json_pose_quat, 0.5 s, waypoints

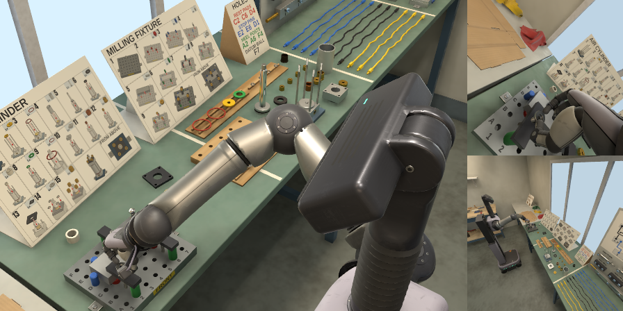R 553 11 932, 0 1 -100, 100 0 0, 8, tips 15 24 91, 15 52 92, 5 38 54, -9 36 48. Base. Camera -36 445 1819, 44 -62 -65, -82 -57 -1
{"arm": {"position": [0.553, 0.011, 0.932], "rotation": [0.002, -0.707, -0.707, -0.003], "gripper": 0.008, "thumb": [0.015, 0.024, 0.091], "index": [0.015, 0.052, 0.092], "middle": [0.005, 0.038, 0.054], "ring": [-0.009, 0.036, 0.048]}, "base": [0.000, 0.000, 0.000]}

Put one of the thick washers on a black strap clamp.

{"arm": {"position": [0.554, 0.011, 0.925], "rotation": [-0.002, -0.708, -0.707, -0.002], "gripper": 0.000, "thumb": [0.016, 0.028, 0.089], "index": [0.016, 0.048, 0.090], "middle": [0.005, 0.037, 0.054]}}
